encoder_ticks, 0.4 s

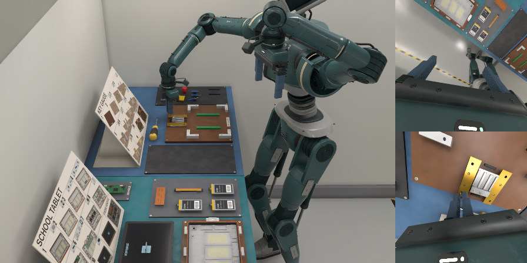R joints 79 63 -110 90 84 -60 -162, 439 -388 47, 0 0 -100, -20 98 0, 7. L joints 160 61 -126 93 -58 115 -151, 359 379 521, 0 0 -100, 0 -100 0, 110. Torso joints 471. Base. Camera 960 1428 1109, -29 -80 -53, -94 34 0
2945,2769,800,3073,3006,1360,200,7,3865,2744,610,3108,1387,3361,329,110,471,0,0,2048

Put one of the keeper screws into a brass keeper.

2944,2773,799,3081,3001,1361,206,0,3864,2743,610,3108,1387,3361,329,110,471,0,0,2048
